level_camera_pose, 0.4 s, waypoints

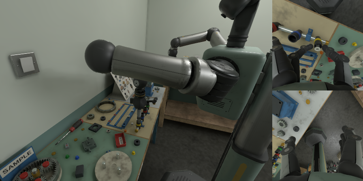R 309 378 1098, 1 100 1, 92 -1 38, 126, tips 0 -75 145, 23 74 147, 0 74 147, -23 74 147. L 31 467 624, 1 100 -1, -6 -1 -100, 25, tips 0 22 144, 23 -102 130, 0 -21 147, -23 -102 130. Base. Camera 553, 1 42 91, 100 -3 0
R577594524501600501592499538126t500500500i500500500m500500500r500500500 L508617406501600499494499400025t500500500i500500500m500500500r500500500 B500500500

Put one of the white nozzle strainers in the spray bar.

L507613406510599497487499401027t500502500i500499499m500499500r500499499
